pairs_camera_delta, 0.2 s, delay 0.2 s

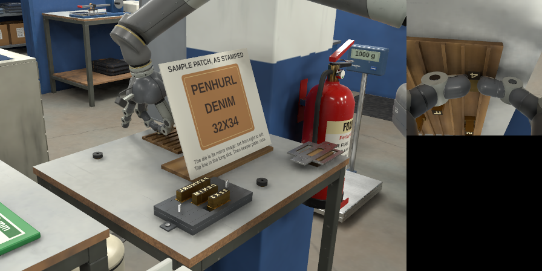R -121 -15 1229, 19 83 53, -71 -26 66, 7, tips 0 -17 158, 30 116 164, 0 14 160, -30 116 164. Base. Camera 446, 1 -94 -35

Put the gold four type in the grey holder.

position x=+6 y=-9 z=+2 grip=-3 thumb thumb_x=+0 thumb_y=+1 thumb_z=+0 index index_x=+0 index_y=+0 index_z=-1 middle middle_x=+0 middle_y=-1 middle_z=-1 ring ring_x=+0 ring_y=+0 ring_z=+0 | base forward=+0 left=+0 turn_left=+0.0
